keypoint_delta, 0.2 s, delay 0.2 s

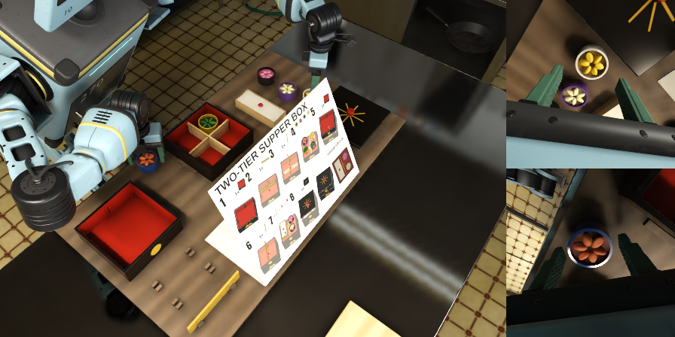R -293 952 719, -1 100 1, 99 1 11, 74. L 181 892 967, 1 100 1, -15 1 -99, 74. Base. Camera 1000, 0 81 58, 100 0 0

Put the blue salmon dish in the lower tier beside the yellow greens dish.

R500500501540500503460500494 L500500500
